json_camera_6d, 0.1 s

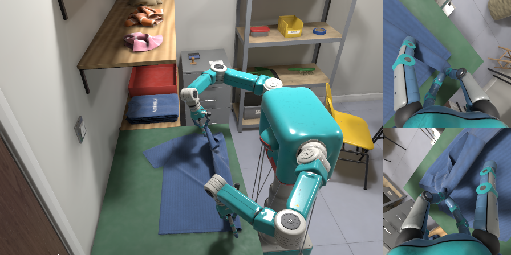R 67 -8 1557, 37 73 57, -93 32 19, 0, tips 0 -8 121, 83 0 119, 0 4 119, -83 0 119. L 171 373 1187, 38 72 58, 92 -34 -19, 0, tips 0 -1 121, 75 0 122, 0 -11 121, -84 0 118. Base. Camera 1112, -4 -79 -61
{"right": {"position": [0.067, -0.008, 1.557], "rotation": [0.046, 0.603, -0.796, -0.928, 0.321, 0.190], "gripper": 0.000, "thumb": [0.000, -0.008, 0.121], "index": [0.083, 0.000, 0.119], "middle": [0.000, 0.004, 0.119], "ring": [-0.083, 0.000, 0.119]}, "left": {"position": [0.171, 0.373, 1.187], "rotation": [-0.055, -0.607, 0.793, 0.922, -0.336, -0.193], "gripper": 0.000, "thumb": [0.000, -0.001, 0.121], "index": [0.075, 0.000, 0.122], "middle": [0.000, -0.011, 0.121], "ring": [-0.084, 0.000, 0.118]}, "base": [0.000, 0.000, 0.000]}

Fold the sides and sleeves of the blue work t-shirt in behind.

{"right": {"position": [0.086, -0.024, 1.545], "rotation": [0.045, 0.601, -0.798, -0.945, 0.284, 0.160], "gripper": 0.000, "thumb": [0.000, 0.012, 0.107], "index": [0.084, 0.000, 0.117], "middle": [0.000, -0.021, 0.098], "ring": [-0.085, 0.000, 0.117]}, "left": {"position": [0.179, 0.367, 1.183], "rotation": [-0.056, -0.604, 0.795, 0.941, -0.299, -0.161], "gripper": 0.000, "thumb": [0.000, -0.022, 0.104], "index": [0.076, 0.000, 0.122], "middle": [0.000, 0.018, 0.098], "ring": [-0.086, 0.000, 0.117]}, "base": [0.000, 0.000, 0.000]}
